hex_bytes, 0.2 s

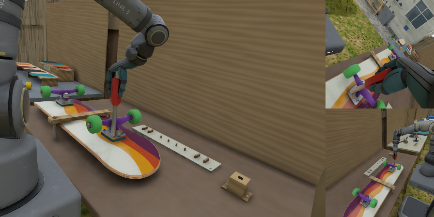R -125 135 584, 1 100 1, -86 0 51, 22, tips 13 25 106, 19 61 107, 2 59 108. Base. Camera 377, 4 28 96, 99 -14 0

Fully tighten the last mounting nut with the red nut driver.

7FE80080E800800800E7A800800800800800800800800800800800800
